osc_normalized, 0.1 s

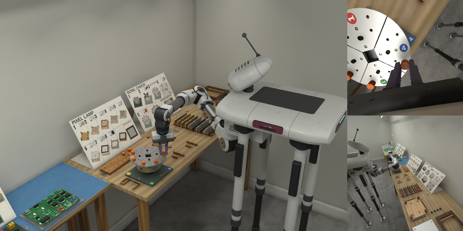R 531 206 1003, -1 0 -100, -74 -68 1, 19. Base. Camera -488 1559 2063, 51 -73 -45, -82 -57 -2

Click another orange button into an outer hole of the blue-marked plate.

[0.001, 0.000, -0.018, 0.000, 0.000, 0.000, 1.00, 0.000, 0.000, 0.000]
